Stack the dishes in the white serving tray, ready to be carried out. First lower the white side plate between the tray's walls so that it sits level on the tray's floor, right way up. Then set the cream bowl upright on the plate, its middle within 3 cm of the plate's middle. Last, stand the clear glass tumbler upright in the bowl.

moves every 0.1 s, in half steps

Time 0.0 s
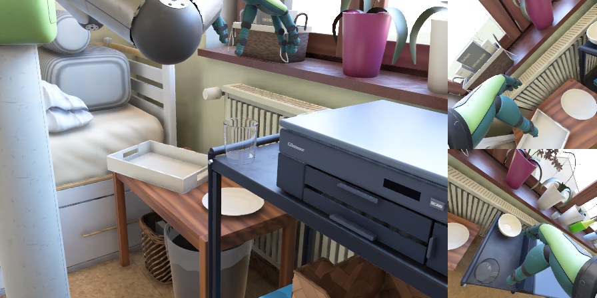C520 R523528489500600500591500541096t515488623i521606624m504606625r487607622l472604602e481512401 L489535592500600500409500458096t515512623i521394624m504394625r487393622l472396602e394519616

Lr500501500
R494500483 L500508497499494501500t500494501i500506501m500506500r500506500l500504502
R483498459 L500522494497486503500t500489501i500511501m500512500r500512500l500509504
R473496433 L498536490496476504500t500488501i500512501m500512500r500512500
R466494413 L497546489496468507500t500487500i500512500m500512500r500512500
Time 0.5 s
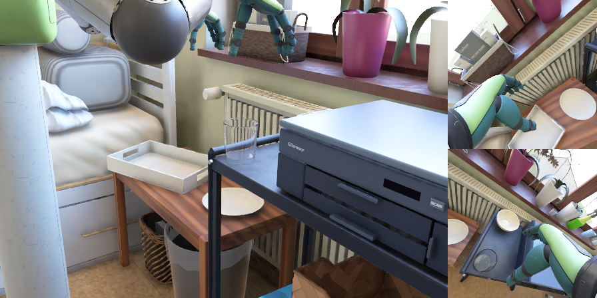C520 R519528478501600500591499541096t515488623i521606624m504606625r487607622l472604602e477511393 L489541591497600498416496446079t515500624i521407626m504406625r487406622l472404606e396521614

R462492403 L497552486496466507500t500488500i500511500m500512500r500512500l501506503
R462492401 L498554487496466507500t500488500i500511500m500512500r500512500l501510503
R460494399 L497554489495464509500t500487500i500511500m500512500r500512500l501515502
R460494399 L497554486493464507500t500489500i500511500m500512500r500512500l500514501
R460494402 L497552486495466506500t500490500i500512500m500512500r500512500l500511500
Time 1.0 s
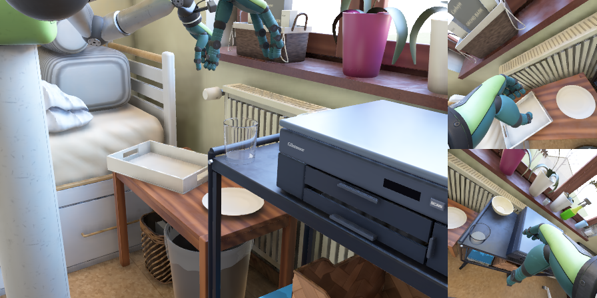C520 R508526451501600500591499541096t515488623i521606624m504606625r487607622l472604602e457496364 L488555587493599490438488422042t515482624i521425626m504425625r488425622l473421609e400530605

R463494408 L497550489495468506500t500491500i500508500m500510500r500507500l500511500
R463492408e390318445 L498552490493466504500t500493500i500506500m500505500r500505500l500504500
R462492403e385312473 L497554489493464504500t500497500i500504500m500503500r500503500l500505500
R465492412 L495554490493464504500l500502500
R473494427 L497554489492464503500t501491498i500506499m500504499
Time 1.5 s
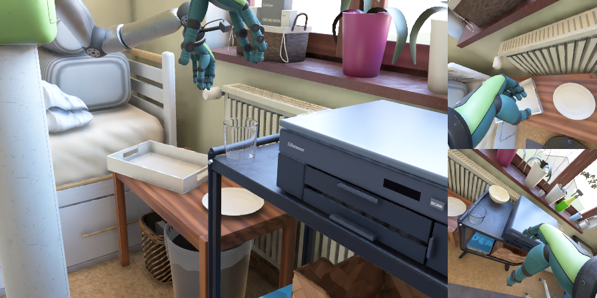C520 R498524426501600500591499542096t515488623i521606624m504606625r487607622l472604602e428452352 L487570584493598481468480407026t515475624i521433626m504433625r488432622l473430609e402538597

R483496454 L497552489492466503500t500499500i500500499m500501500
R494498478 L497554489492466503500i500499500e502520472
L495556490490464502500t499503501
R500502500 L495556490490464502500m500499500
L495554490492464500500
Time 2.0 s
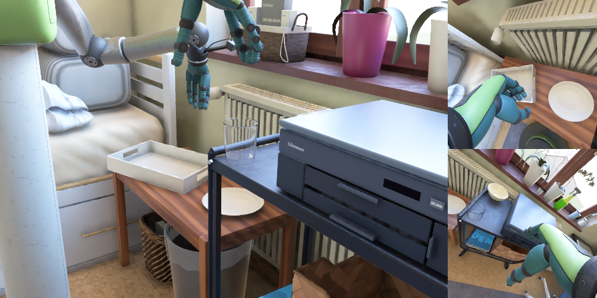C520 R497524422500600500591500541096t515488623i521606624m504606625r487607622l472604602e421444354 L486585580500596471501471404025t515473625i521433625m504434625r488432622l473430609e403544588

L495554490492464500500
L495554490493464499500
L495554487491464497500
L494554489491464497500
L495554490491464497500
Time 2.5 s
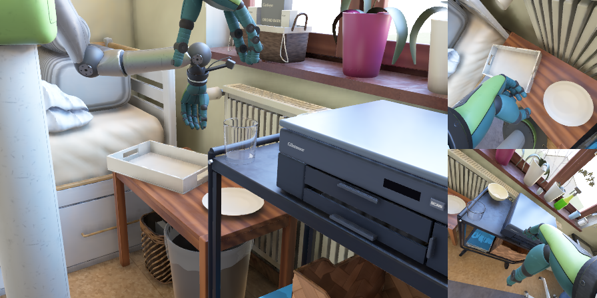C520 R497524422500600500591500541096t515488623i521606624m504606625r487607622l472604602e421444354 L485600577513593465532463413025t515473625i521433625m504433625r488432622l473430609e402550578

L495554490491466497500e495512473
L495556490493466496500e494512475
L493556490493464496500e492514471
L494554489493464496500e493514469
L494554489494464495500e492512471
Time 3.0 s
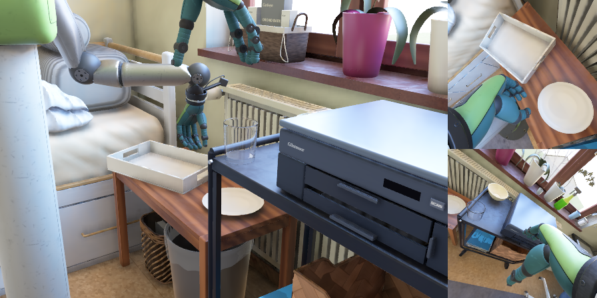C520 R497524422500600500591500541096t515488623i521606624m504606625r487607622l472604602e421444354 L484615574528589465557455431025t515473625i521433625m504433625r488432622l473430609e400554569

L495554490493464493500e492508485
L495554490493464493500e494504492
L494556492496464493500e494506486
L494556489496464493500
L494554489496464493500
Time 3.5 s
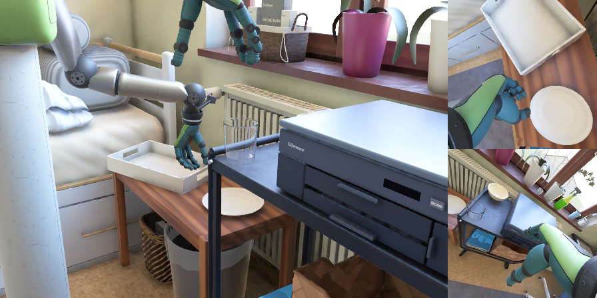C520 R497524422500600500591500541096t515488623i521606624m504606625r487607622l472604602e421444354 L483630572545585473573448457025t515473625i521433625m504433625r488432622l473430609e399556564

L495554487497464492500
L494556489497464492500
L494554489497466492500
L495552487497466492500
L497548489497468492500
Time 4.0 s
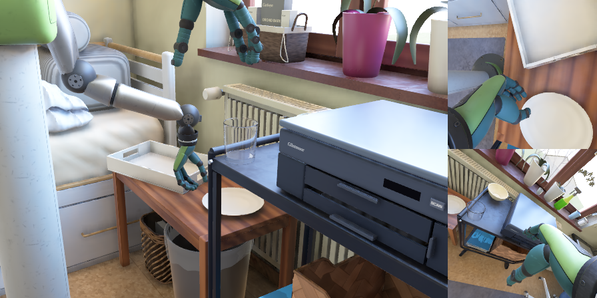C520 R497524422500600500591500541096t515488623i521606624m504606625r487607622l472604602e421444354 L483645569558580488579441484025t515473625i521433625m504433625r488432622l473430609e399557556

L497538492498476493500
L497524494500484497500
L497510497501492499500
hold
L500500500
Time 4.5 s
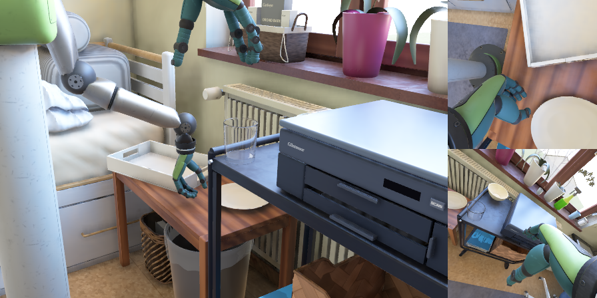C520 R497524422500600500591500541096t515488623i521606624m504606625r487607622l472604602e421444354 L482649568561579494578438492025t515473625i521433625m504433625r488432622l473430609e400557553

hold
L504508498
L511524500
L516536501
L514538500
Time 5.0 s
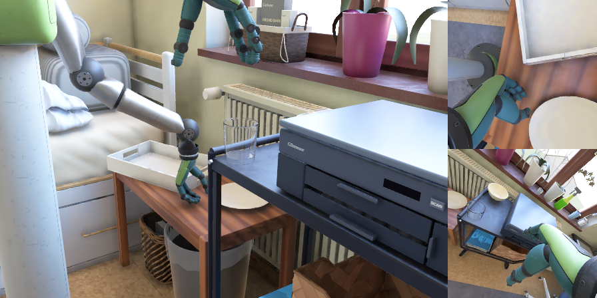C520 R497524422500600500591500541096t515488623i521606624m504606625r487607622l472604602e421444354 L485655568561579494578438492025t515473625i521433625m504433625r488432622l473430609e406556553

L510534498
L506528500
L501522499m500495502
L501520499i500496501m500491504
Li500493502m500488505
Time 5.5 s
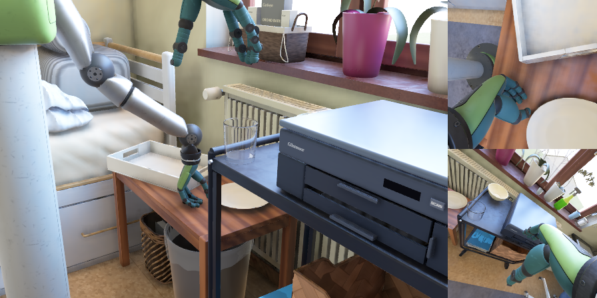C520 R496524422501600500591500541096t515488623i521606624m504606625r487607622l472604602e421444354 L485658569560580494579440493017t515473625i521439624m504442622r488435621l473430609e414552553

L503516497i500492502m500486505r500497501
Li501491502m500484506
Li501490502m500482506r500497501
L503510497500500494500i501489502m500481506r500497501
L501498499500500492500m500480506r500497501
L502490504500498486500i500490502m499481505r500499500
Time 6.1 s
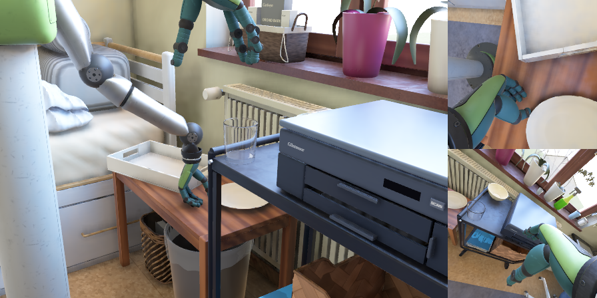C520 R497524422500600500591500541096t515488623i521606624m504606625r487607622l472604602e421444354 L487657568561579494578438493025t515473625i521432625m504434626r488431622l473430609e412553553

R500500500 L503492517500494483500r500501500
L511496529501490482500i500500501m500490501
L518500536499488480500i500506499m500494500
L519506529500490483500i500507499m501497500
L518514519501496490500m501498500
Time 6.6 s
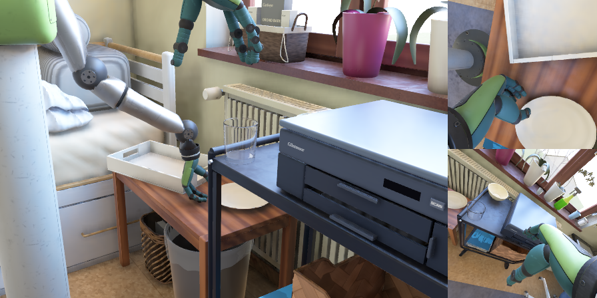C520 R497524422500600500591500542096t515488623i521606624m504606625r487607622l472604602e421444354 L491655575573569498569427499029t515473625i521431626m503427627r488432622l473430609e408554555

L514518508501498493500m501498500
Lm501496501
L503510500
L503508500501500499500
L503508500
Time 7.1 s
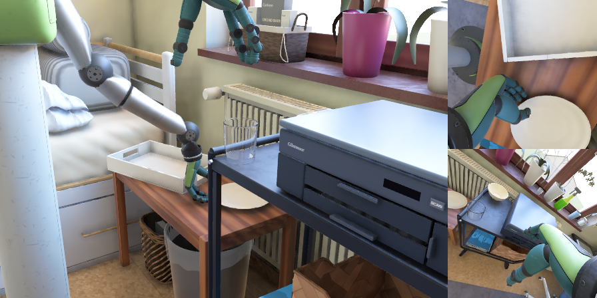C520 R497524422500600500591500541096t515488623i521606624m504606625r487607622l472604602e421444354 L492656576573568499568427500024t515473625i521433626m504435624r488432622l473430609e412553556

Lm500490503
hold
Lt500504500i500496500m500484503r500496500l500496500
L503506500t500510500i500490500m501479502r500490500l500490500
L506504500t500511500i500489500m501473502r500490500l500490500
L506504500m501474501l500493500
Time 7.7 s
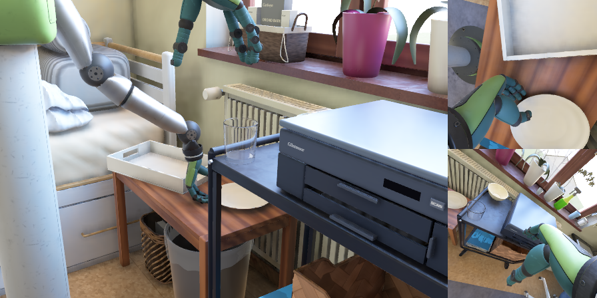C520 R497524422501600500591500541096t515488623i521606624m504606625r487607622l472604602e421444354 L493655576573568499568427500038t515481625i521426626m504430625r488424622l472422609e413552556

R501500501 L503506500m501475501
L500508500i500497500m501477500
L500508500i500499500m501478500
L499508501
L497510500i500501500
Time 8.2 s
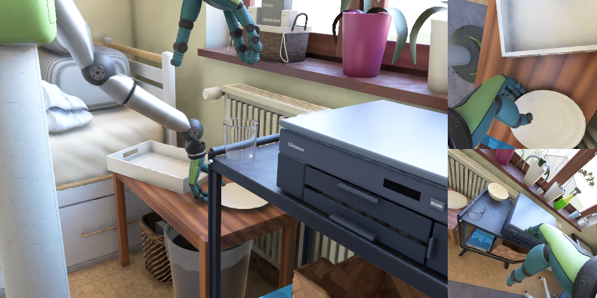C520 R497524422500600500591500541096t515488623i521606624m504606625r487607622l472604602e421444354 L496654576574568499568426500050t515485625i521421626m504419625r488422622l472419609e414552556

Lm500484501
Lm500486501
hold
Lm500488502
L492510500m500489502
L492504500
L492500500m500491501
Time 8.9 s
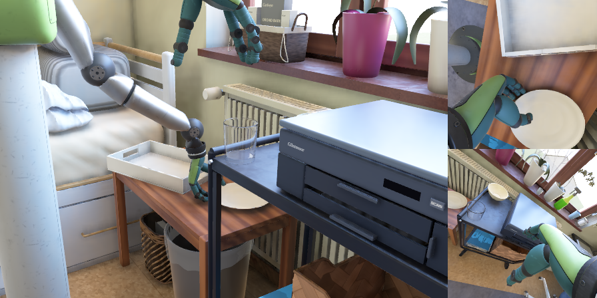C520 R497524422500600500591500541096t515488623i521606624m504606625r487607622l472604602e421444354 L496653576574568499568426500051t515485625i521422626m504417627r488422622l472419609e413552556

hold
Lm500495500
Lm500497500
Lm500498499
L493504502t500496500i500504500m500504499r500503499l500503500
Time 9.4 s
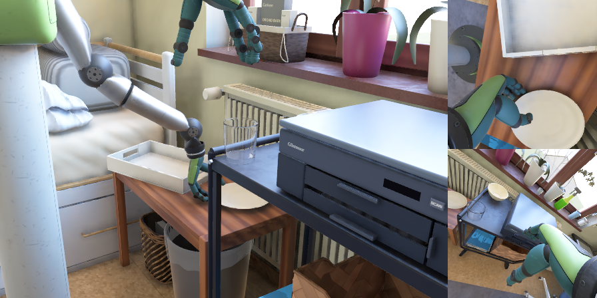C520 R497524422500600500591500541096t515488623i521606624m504606625r487607622l472604602e421444354 L495653576574567499567426500051t515485625i521422626m504416626r488422622l472419609e412553555

L490504502m500506499
L490502502m500506500r500502500l500503500
Lt500500499m500502500
Lt500500499m500504500
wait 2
Lt500500501
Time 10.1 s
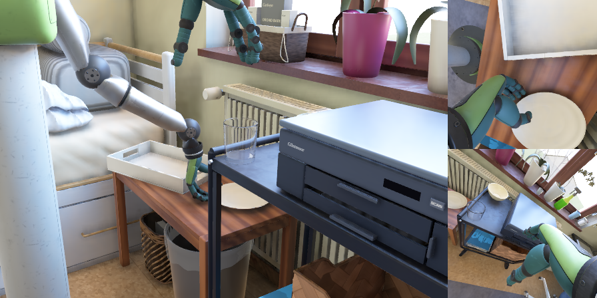C520 R497524422500600500591500541096t515488623i521606624m504606625r487607622l472604602e421444354 L494654576574567499567426500041t515481624i521425626m504425626r488424622l472423609e410554555

hold
L501504499
L504510498
L508512500
L511508500m500499500
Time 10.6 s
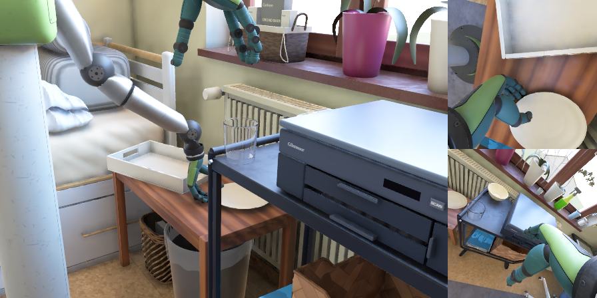C520 R497524422500600500591500541096t515488623i521606624m504606625r487607622l472604602e421444354 L495655576574567499567426500039t515482625i521425626m504429625r488424622l472423609e413552556

L514504500m500496500
L516504498
L513504498m500494501
L511504500m500493502
L511504500
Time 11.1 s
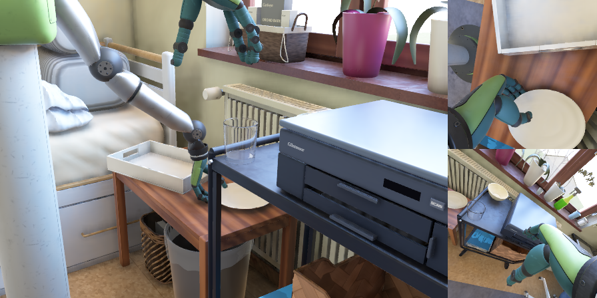C520 R497524422500600500591500541096t515488623i521606624m504606625r487607622l472604602e421444354 L498655576573568499568427500040t515482625i521425626m504428624r488424622l472423609e419549556

Lm500492502
hold
Lm500492502
Lm500492502
Lt500494500i500506500m500497501r500505500l500504500
Lm500498501
Lt500494500i500507500r500505500l500504500
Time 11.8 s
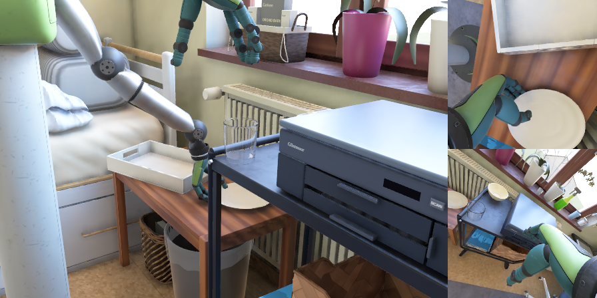C520 R497524422500600500591500541096t515488623i521606624m504606625r487607622l472604602e421444354 L498655576573568499568427500034t515478625i521429626m504428625r488428622l472426609e420548556

Lt500494500i500501500m500497501r500506500l500505500
Lt500495500r500506500l500505500
Lt500494499i500499499r500506500l500505500
Lt500495500r500500499l500505500
Lt500495500m500496501l500506500
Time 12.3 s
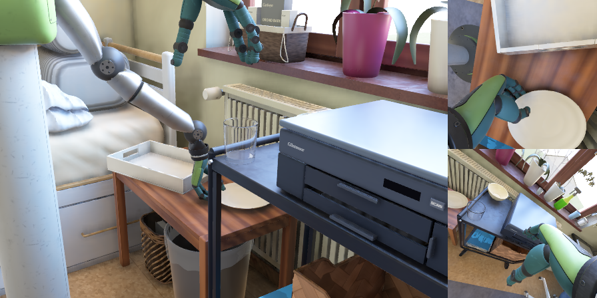C520 R497524422500600500591500541096t515488623i521606624m504606625r487607622l472604602e421444354 L498655576573568499568427500025t515469624i521430625m504430625r487433622l472433609e420548556

Ll500506500
Lt500495500l500506500
Lt500495500l500506500
Lt500495500r500500501l501506500
Lt500495500r500500501l501506500
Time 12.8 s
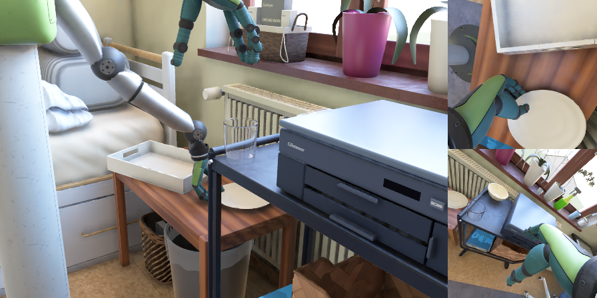C520 R497524422500600500591500541096t515488623i521606624m504606625r487607622l472604602e421444354 L498655576573568499568427500018t515463625i521430625m504430625r487431622l472442610e420548556

Lt500495500r500499500l500505500
Lt500498499m500499500r500501499l499499500
Lt501493497i500504500m500501500r500502499l500486500
Lt502483492i499510498m500504499r500503499
Lt503473486i499515496m500506499r500504499
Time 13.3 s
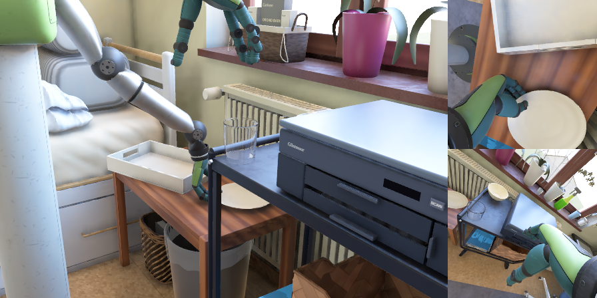C520 R497524422500600500591500541096t515488623i521606624m504606625r487607622l472604602e421444354 L498656576573568499568427500005t516452622i521433625m504432624r487433621l472435610e420548556

Lt503476486i499514495m500506498
Lt502483490i500514495m500506498r500503500l500500499
Li500515495m500507498
Lr500503500l500501500
Lr500503499
hold
Lr501503499
L500496500501500496500
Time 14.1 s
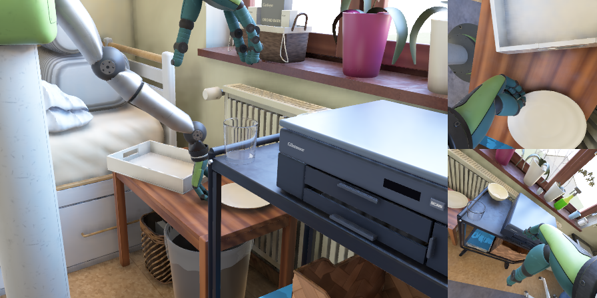C520 R497524422500600500591500541096t515488623i521606624m504606625r487607622l472604602e421444354 L498656576574567499567426500000t516446619i521435624m504434624r487436621l472433609e421548556

L497490500500500489500
L493484502499500480500
L492478503499500472500
L490472502499500469500
L490464502499500466500
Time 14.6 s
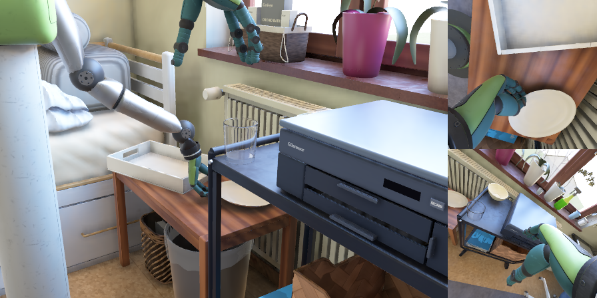C520 R497524422500600500591500541096t515488623i521606624m504606625r487607622l472604602e421444354 L497650576586552499552414500000t517447620i521435624m504435624r488437621l472433609e403556554

L489450500501500467500t503481489i499515495l500501500e416522498
L487432502501502470500
L487426502499502475500
L489438500498502482500t503476486i499514496r500501500
L494460500500502489500t502484490l500501500
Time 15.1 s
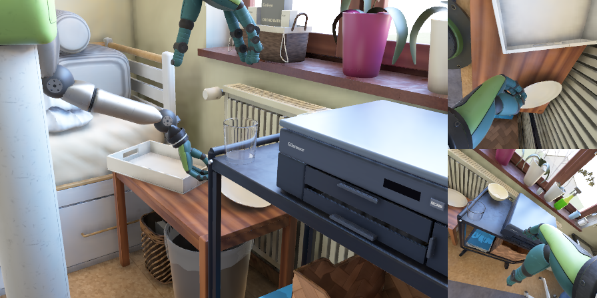C520 R497524422500600500591500541096t515488623i521606624m504606625r487607622l472604602e421444354 L495633576595530498530405500000t516443618i521437624m504439623r488439620l472434609e383560553

L499486499500502494500t503484491i499514496
Lt499515507i500498501m500497503r499498501l500502500
Li501502501m500500503r499502501l500506500
L500500500t500513505i501503501m500501502
Li500504500m500504500r500504501l500506500
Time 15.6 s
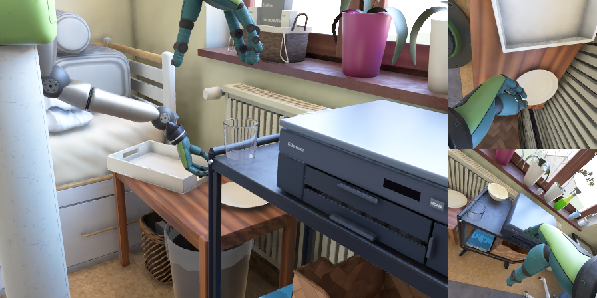C520 R497524422500600500591500541096t515488623i521606624m504606625r487607622l472604602e421444354 L494631576596528497528404499002t515455624i521437626m504438625r487440621l472440609e381561553

Li500505500m500505500r500504500l501506500
L499506501502498504500t500512500i500499500m500499500r500496500l501494500
L496518502502496510500t500518500i500493500m500491500r500491500l500490500
L496526499500496517500t500521500i500486500m500487500r500486500l500487500
L494530500499496521500t500516500i500487500m500487500l500487500
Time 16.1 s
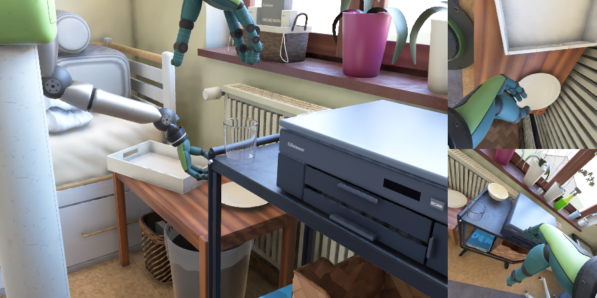C520 R497524422500600500591500541096t515488623i521606624m504606625r487607622l472604602e421444354 L494635576594535499535406500024t515472624i521433626m504433625r487434622l472433610e384561552

L496532502501494523500i500492500r500491500l500490500
L497534500501494523500
L497532500499494521500
L494534500499494521500l500499500e538492506
L494532500499496521500
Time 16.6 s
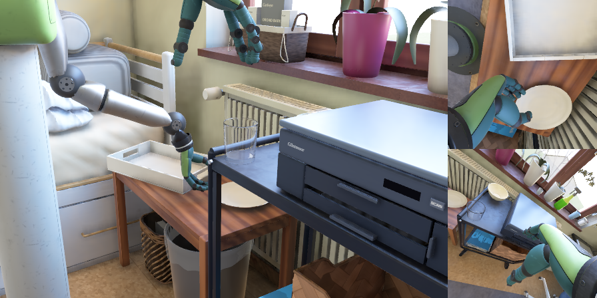C520 R497524422500600500591500541096t515488623i521606624m504606625r487607622l472604602e421444354 L492645576585553504553415502041t515481624i521425626m504425625r487425622l472423610e394559551

L496528502499496518500
L499520499500496514500
hold
hold
hold
